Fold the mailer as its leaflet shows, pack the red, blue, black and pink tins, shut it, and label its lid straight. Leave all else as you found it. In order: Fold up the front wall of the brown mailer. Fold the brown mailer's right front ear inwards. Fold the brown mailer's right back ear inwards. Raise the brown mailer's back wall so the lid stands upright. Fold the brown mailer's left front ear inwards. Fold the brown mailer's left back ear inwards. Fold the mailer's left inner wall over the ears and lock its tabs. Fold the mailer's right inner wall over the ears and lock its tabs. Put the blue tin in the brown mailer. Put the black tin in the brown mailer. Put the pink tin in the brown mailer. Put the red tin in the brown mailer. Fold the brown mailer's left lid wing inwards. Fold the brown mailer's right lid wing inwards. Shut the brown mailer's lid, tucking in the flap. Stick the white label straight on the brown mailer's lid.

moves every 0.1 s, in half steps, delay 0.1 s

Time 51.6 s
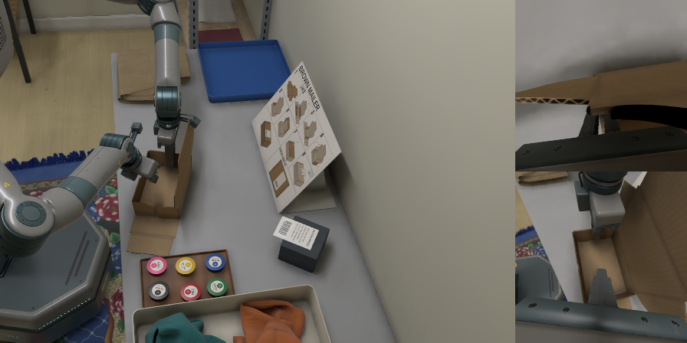C548 R452804515529586542588493453000e402729410 L461822547500600500491500400010e444716620

R485494631555560467500
R497504627546562468500
R505514621535562469500
R508522591521550477500
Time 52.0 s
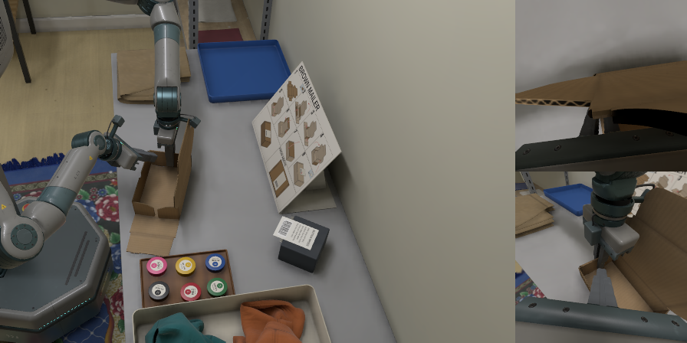C548 R450803534553568551571497430000e387758421 L461822547500600500491500400010e444716620

R504526556
R501532522504516492500e473538545
R498536504
R495548496
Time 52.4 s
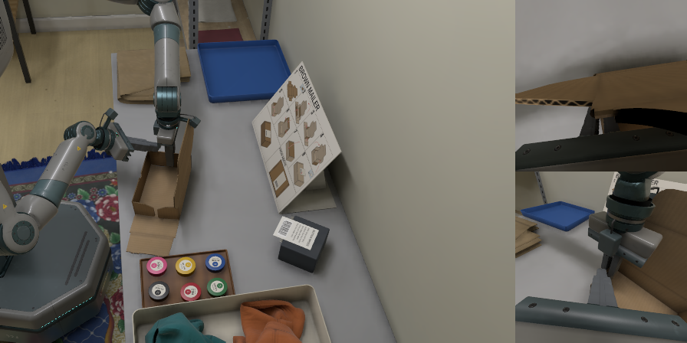C548 R451806548572555542551500414000e376776438 L461822547500600500491500400009e444716620

R490558493
R490562493
hold
R492560493
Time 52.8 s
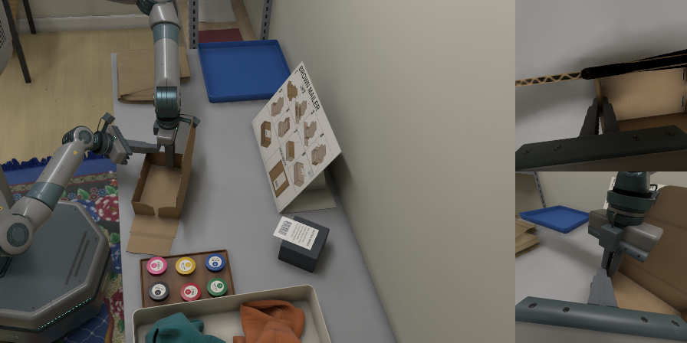C548 R450808548575550543550500414000e373778438 L461822547501600500491500400009e444717620

L499504498498500501504
hold
hold
hold
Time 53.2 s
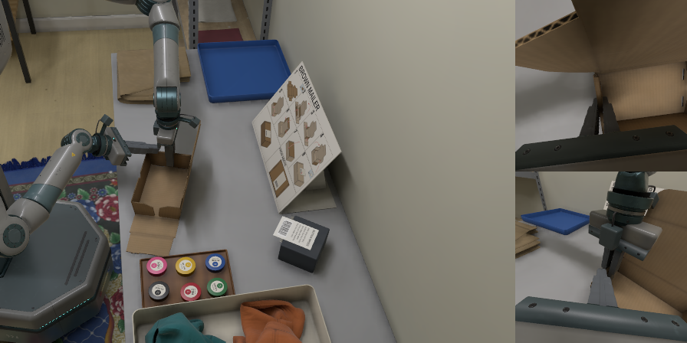C548 R450808547576548544550500414000e371778438 L461822547501600500491500400009e444717620

L500502500500500500504
L501500502500500500497
hold
hold
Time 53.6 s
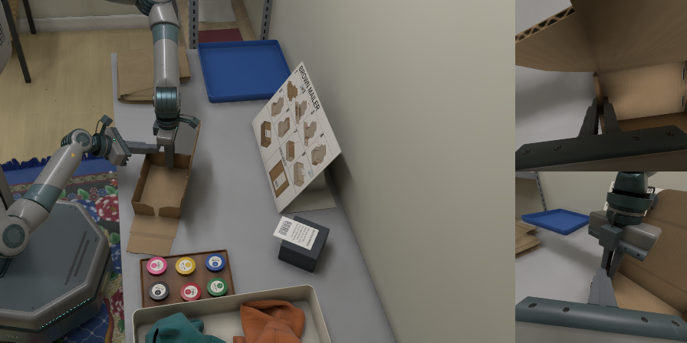C548 R450808547576548544550500414000e371779438 L460822547500600500491500400011e444717620

hold
hold
L504500502
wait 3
R492562493
R492564493
hold
